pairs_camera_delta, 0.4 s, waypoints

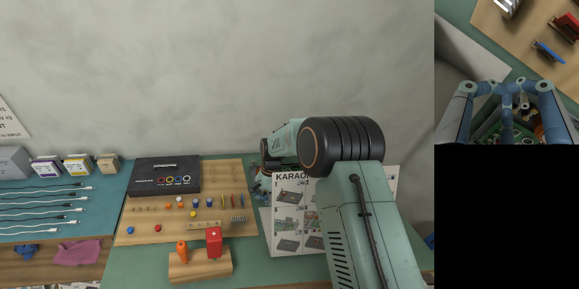R 189 222 837, 2 83 55, -16 -55 82, 0, tips 0 -6 130, 7 2 131, -4 4 130. Base. Camera 762, 0 -75 -66

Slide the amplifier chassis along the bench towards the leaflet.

position x=+0 y=-2 z=-2 rotation rx=-0.2 ry=+0.0 rz=+0.0 grip=+6 thumb thumb_x=+0 thumb_y=+14 thumb_z=-10 index index_x=-21 index_y=-9 index_z=-18 middle middle_x=+19 middle_y=-12 middle_z=-17 | base forward=+0 left=+0 turn_left=+0.0
